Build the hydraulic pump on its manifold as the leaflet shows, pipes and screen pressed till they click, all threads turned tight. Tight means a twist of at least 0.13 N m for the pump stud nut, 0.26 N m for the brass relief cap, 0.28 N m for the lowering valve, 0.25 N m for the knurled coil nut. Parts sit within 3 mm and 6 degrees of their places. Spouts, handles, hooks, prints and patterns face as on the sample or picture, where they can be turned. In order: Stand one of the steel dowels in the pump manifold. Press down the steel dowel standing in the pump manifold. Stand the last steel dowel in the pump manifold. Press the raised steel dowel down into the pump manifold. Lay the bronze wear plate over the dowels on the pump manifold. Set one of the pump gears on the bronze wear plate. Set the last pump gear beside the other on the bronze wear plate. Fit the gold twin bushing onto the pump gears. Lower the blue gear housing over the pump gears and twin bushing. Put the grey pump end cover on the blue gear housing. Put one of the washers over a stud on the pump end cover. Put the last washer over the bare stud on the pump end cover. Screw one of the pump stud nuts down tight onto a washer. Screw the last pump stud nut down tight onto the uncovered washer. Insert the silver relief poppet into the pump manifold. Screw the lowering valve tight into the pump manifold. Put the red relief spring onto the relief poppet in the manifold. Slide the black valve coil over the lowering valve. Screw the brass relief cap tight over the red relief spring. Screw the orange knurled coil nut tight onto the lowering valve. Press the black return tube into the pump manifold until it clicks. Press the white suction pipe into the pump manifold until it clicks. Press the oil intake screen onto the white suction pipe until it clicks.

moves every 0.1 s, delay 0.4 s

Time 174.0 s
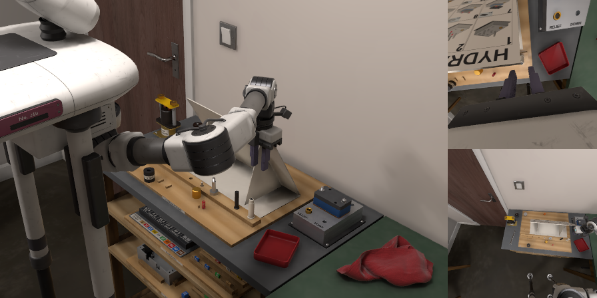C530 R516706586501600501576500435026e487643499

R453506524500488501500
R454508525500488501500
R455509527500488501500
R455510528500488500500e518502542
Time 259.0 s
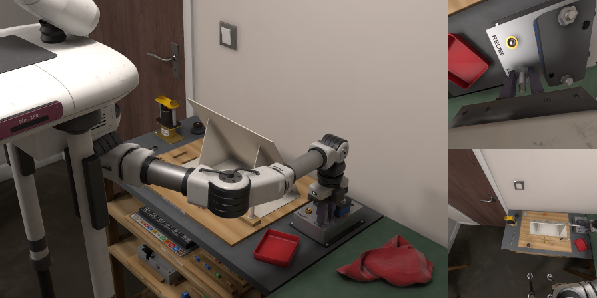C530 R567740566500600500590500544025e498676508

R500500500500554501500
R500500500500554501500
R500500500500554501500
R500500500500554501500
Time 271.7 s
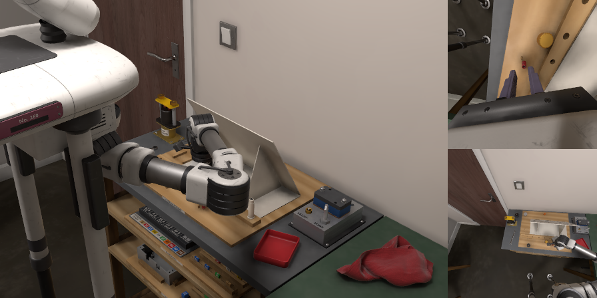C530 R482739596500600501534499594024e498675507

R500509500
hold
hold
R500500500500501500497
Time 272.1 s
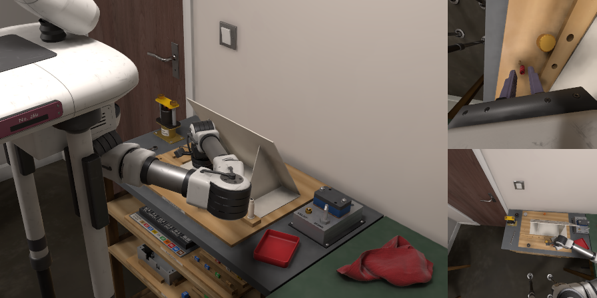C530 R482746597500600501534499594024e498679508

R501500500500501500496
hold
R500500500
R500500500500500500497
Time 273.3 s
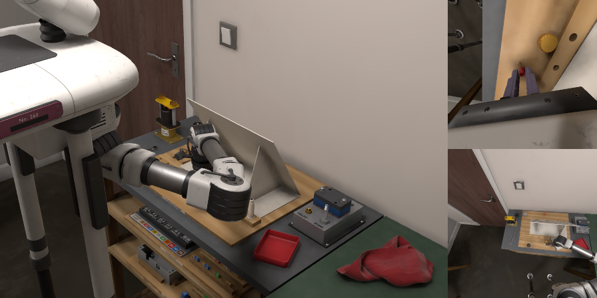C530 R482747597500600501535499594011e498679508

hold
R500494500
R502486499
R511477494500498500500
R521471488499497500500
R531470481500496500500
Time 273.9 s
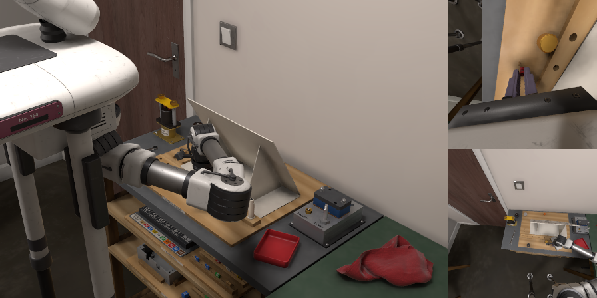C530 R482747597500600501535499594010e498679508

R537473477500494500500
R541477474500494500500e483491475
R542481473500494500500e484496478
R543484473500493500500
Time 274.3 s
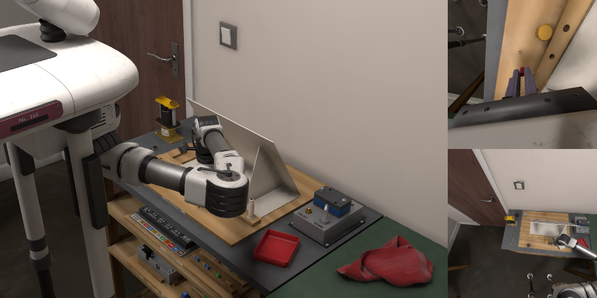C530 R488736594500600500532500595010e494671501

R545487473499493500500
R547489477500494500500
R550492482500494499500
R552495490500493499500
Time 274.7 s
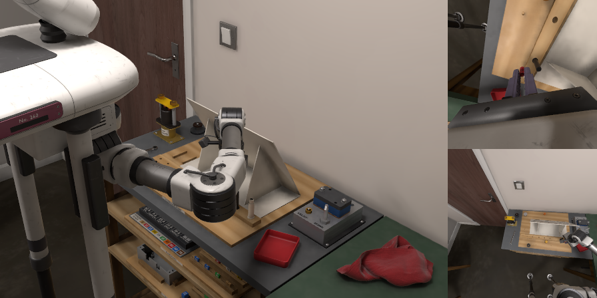C530 R506726582500600501523499597010e487668492

R553499499499493500500
R553503507499494500500
R551507512500494499500
R544514514500494499500
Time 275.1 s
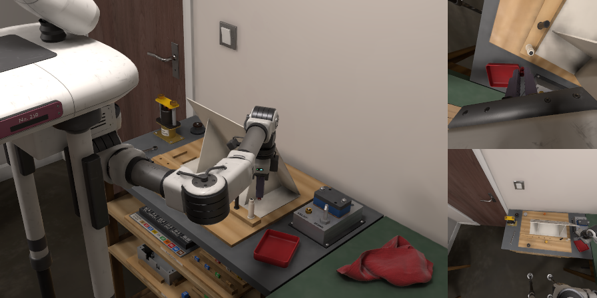C530 R527722572500600501513499599010e487667492

R535520514500495499500
R521520510500496499500
R509516506
R502509503500499499500
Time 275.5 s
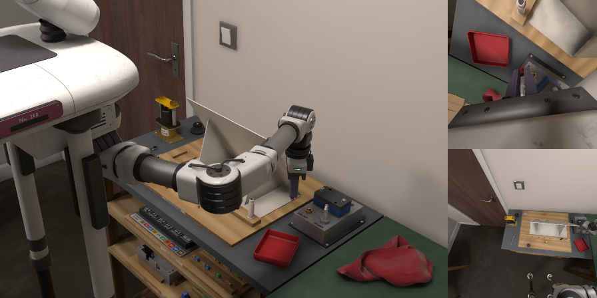C530 R550724574499600500504500600010e496668504

hold
hold
R500500500
hold
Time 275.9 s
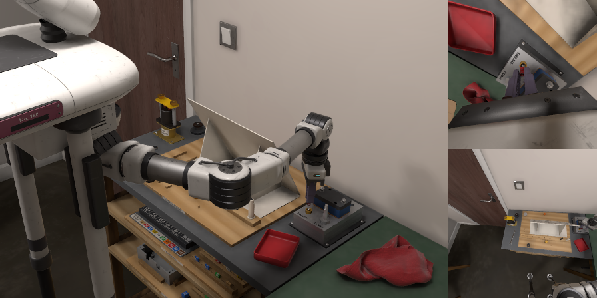C530 R557731578499600500499500600010e499671509

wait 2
R500501500
R500503500
R500505500
R500505500
R500505500
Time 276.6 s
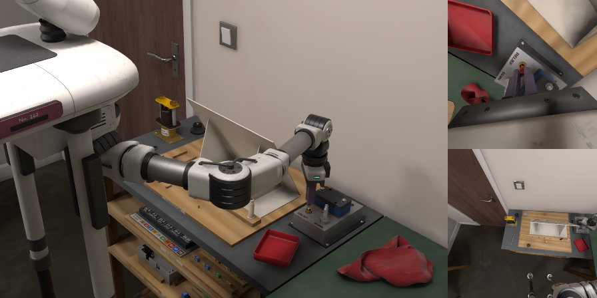C530 R557731578500600500499500600010e499671509

R500505501
R500505501
R500505500
R500505500
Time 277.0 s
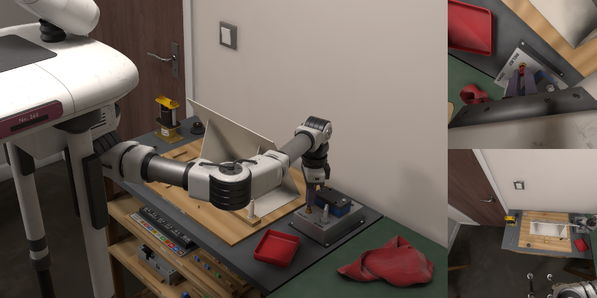C530 R557733578500600500499500600010e499672509

R500505500
R500505500
R500505500
R500504500
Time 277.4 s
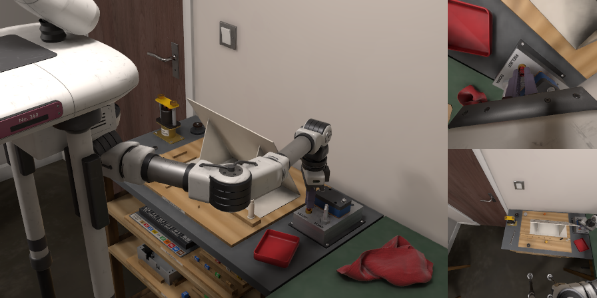C530 R557736578500600500499500600010e499673509

hold
hold
R500500500500500500508
hold
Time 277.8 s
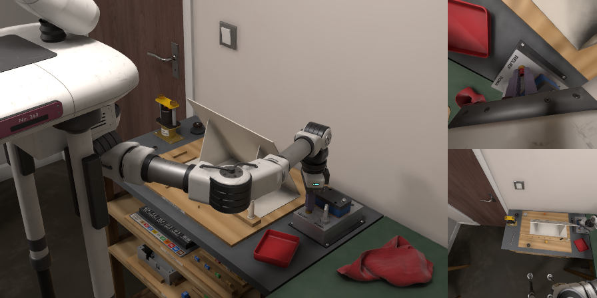C530 R557738578500600500499500600010e499674509

hold
hold
hold
hold
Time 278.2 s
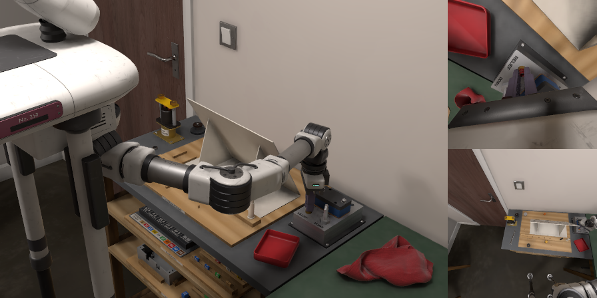C530 R557738578500600500499500600011e499674509

R500491500
R499481499500500500531
R492468498
R483459498
R474456496500499500500e491480485
R467458495500497500500e488484481
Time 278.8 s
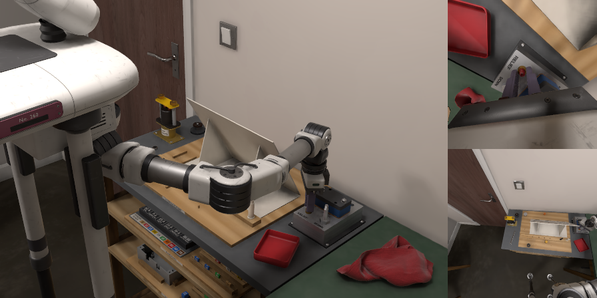C530 R557735578500600500499500600018e499672509

R462462495500497500500e486483480
R459465495500497501500
R456470496500496501500
R455478498500496501500
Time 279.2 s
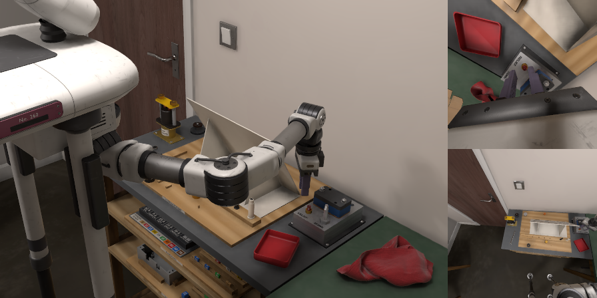C530 R549718577500600500498500600039e495664502

R459492500500497501500
R466507504500498501500
R472525511500497501500
R476538518500497501500
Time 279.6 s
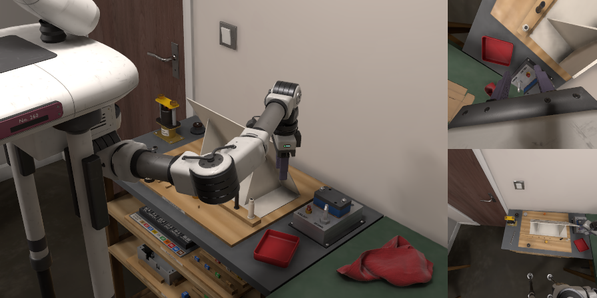C530 R531703575501600501492499600049e488657494

R477541524500497500500
R474538528500496500500
R469530531500496500500
R464521533500496500500
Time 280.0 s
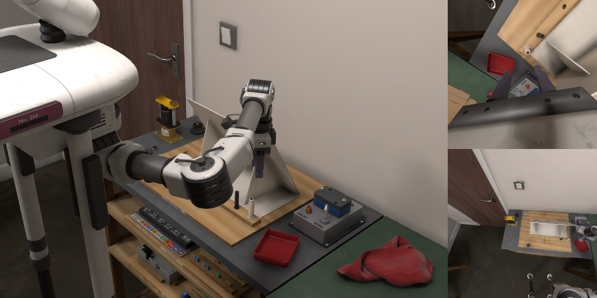C530 R516709578500600500488500599049e488661493

R460512534501496500500
R458505533501497500500
R456500532500497501500
R455497531500496501500e516499542
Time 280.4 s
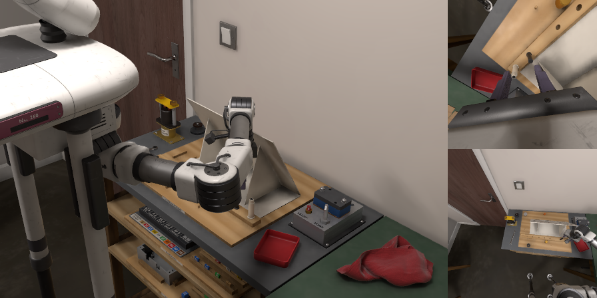C530 R504724591500600500482500598049e495666503

R455495530500496500500e515499543
R455494530500496500500
R455494530500497500500
R455495529500497501500
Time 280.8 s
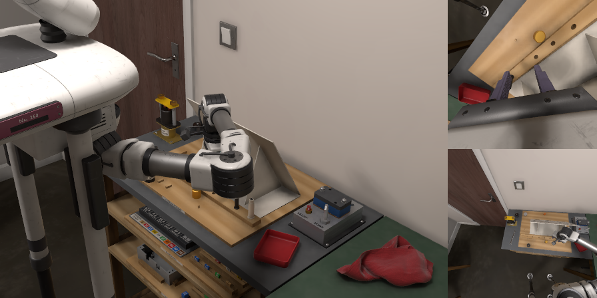C530 R485726606500600500477500597049e503666519

R454497528501496501500
R454499529501496500500
R454505528500496500500
R457511526500497500500
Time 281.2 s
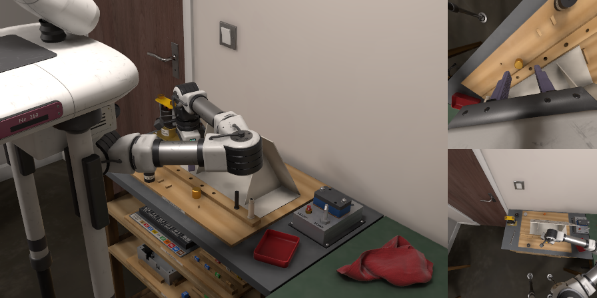C530 R465723620500600500472500596049e507663542

R466520521500497500500
R476527515500497501500
R487524508501498501500
R495517503
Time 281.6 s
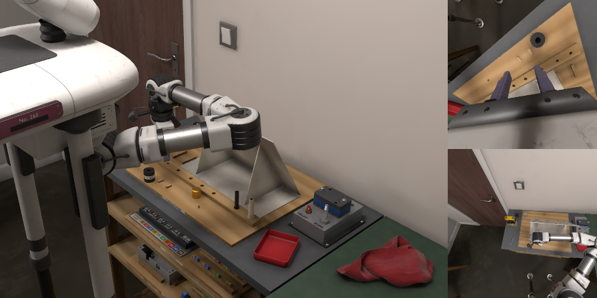C530 R445725632500600500466500594049e505662568

R499508500
hold
R501500500
hold
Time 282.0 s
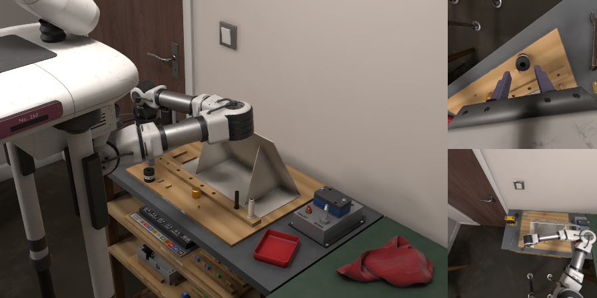C530 R436734638500600500463500593049e503667577

R500500500
hold
hold
R500506500e500506500
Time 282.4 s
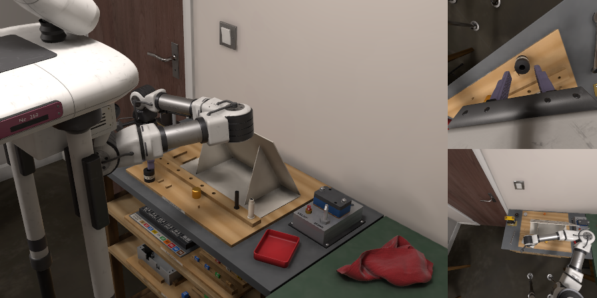C530 R436736638500600501463499593049e503668577

R500513500e499510502
R500519500e500512502
R500521500
R499517499
R500510500
R500505500
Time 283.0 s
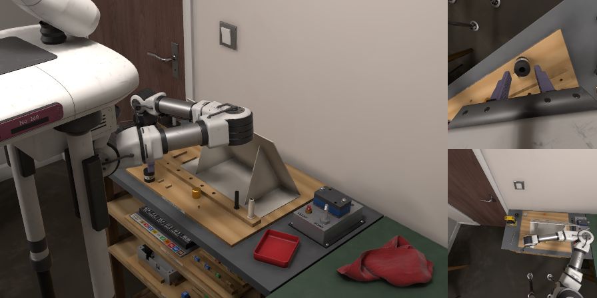C530 R436741638500600500463500593049e503671577

hold
R500500500
R501500500500500500460
R500500500500500500460
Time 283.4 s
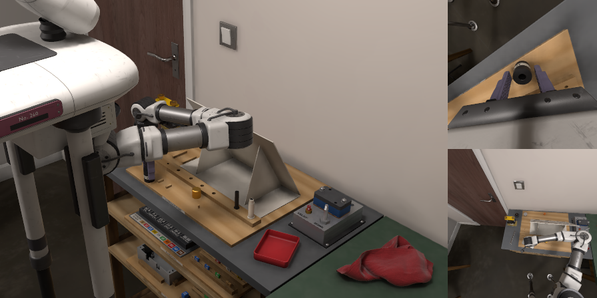C530 R436746638500600500463499593049e503674578

R500500500500500500460
hold
hold
R500499500500500500464
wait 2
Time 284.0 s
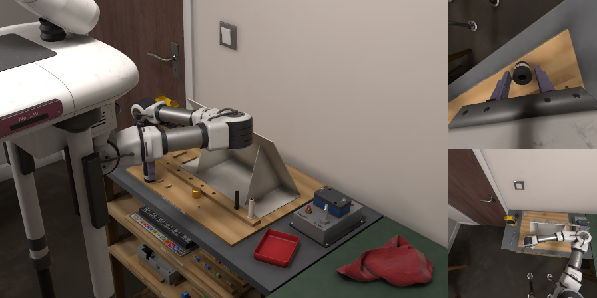C530 R436746638500600501463499593036e503674578

R500500500
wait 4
R500493500
R502486499
R508476494
R516468487
R526468480500499500500
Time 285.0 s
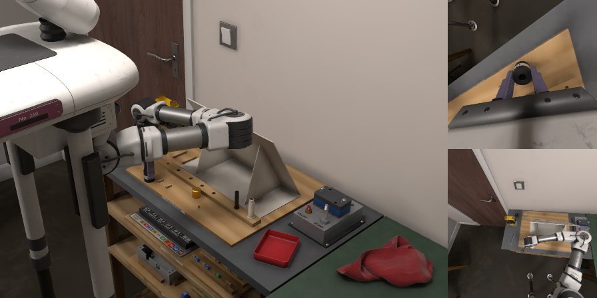C530 R436746638500600500463499593034e503673578

R534472475
R539477472e507490442
R540480470e503494440
R541483470e499497441
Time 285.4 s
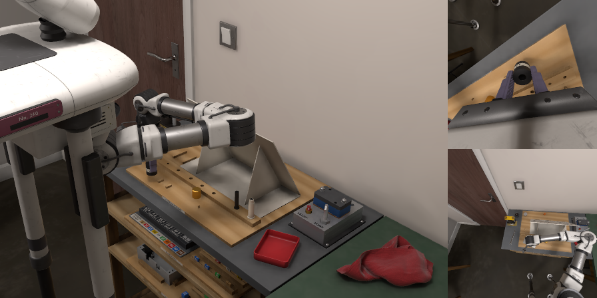C530 R441735634500600501463499593034e506666567

R541484471e495496444
R541485471
R542485471
R543486471
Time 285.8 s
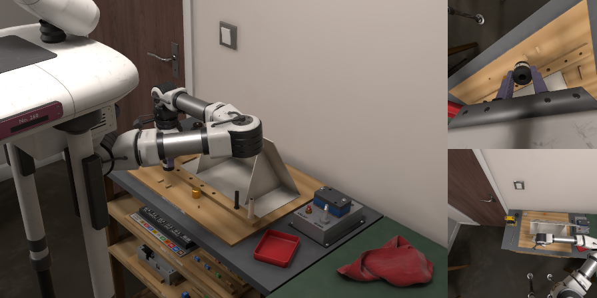C530 R458725621499600501462499593034e507663541

R543486471500499500500
R543487472
R543487473
R544488474
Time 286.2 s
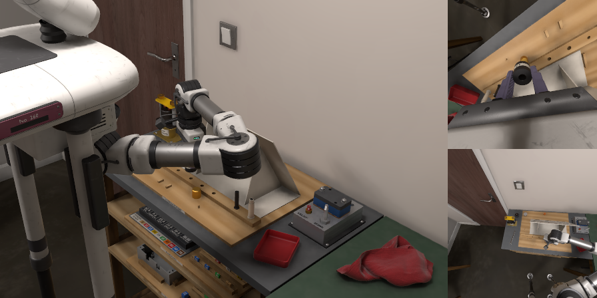C530 R477718608499600501462499593034e502662518

R545489474
R546490475
R547492476
R548494478
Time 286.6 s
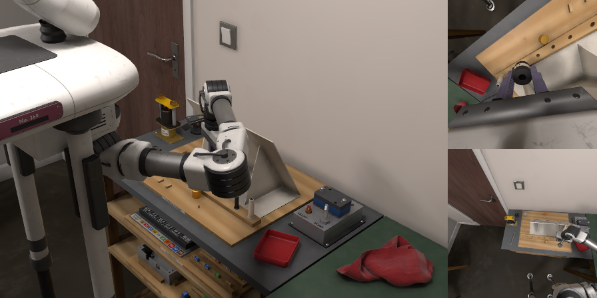C530 R496712595499600501461499592034e495662503

R548495479499499499500
R549497481
R550499482
R550502483
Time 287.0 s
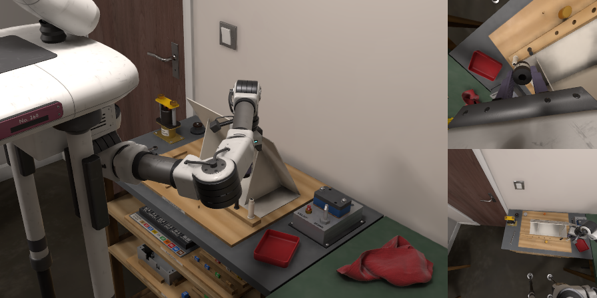C530 R516709584499600501461499592034e491663497

R551504485
R551507487
R549511488
R543517490500499499500
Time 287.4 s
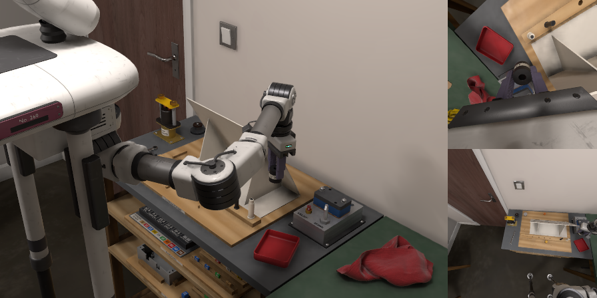C530 R538708575499600500461499592034e492663499

R536521492
R522520496
R510515500
R503507501
